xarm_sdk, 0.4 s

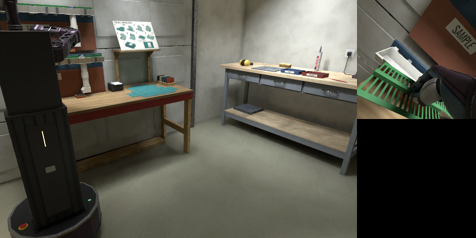R 610 -138 1130, 8 0 -100, 100 0 8, 3, tips 11 29 105, 19 43 106, 4 46 105, -8 36 47, -18 35 42. Base. Camera -1421 98 1301, 74 -57 -36, -61 -80 1
arm.set_servo_cartesian([610.1, -137.5, 1130.1, 175.2, 0.0, 90.0])
arm.set_gripper_position(29)
arm.move_thumb(10.8, 28.8, 104.6)
arm.move_index(19.3, 42.5, 105.6)
arm.move_middle(4.4, 45.7, 105.0)
arm.move_ring(-8.1, 35.9, 47.2)
arm.move_little(-18.4, 35.3, 42.5)
base.move(0.0, 0.0, 0.0)

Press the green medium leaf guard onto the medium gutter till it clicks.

arm.set_servo_cartesian([686.8, -95.1, 1137.3, 174.9, 0.0, 90.0])
arm.set_gripper_position(0)
arm.move_thumb(16.2, 48.9, 96.7)
arm.move_index(17.6, 35.5, 102.2)
arm.move_middle(4.8, 39.0, 101.3)
arm.move_ring(-8.2, 35.2, 48.0)
arm.move_little(-18.1, 35.3, 42.4)
base.move(0.1, -0.2, 0.0)
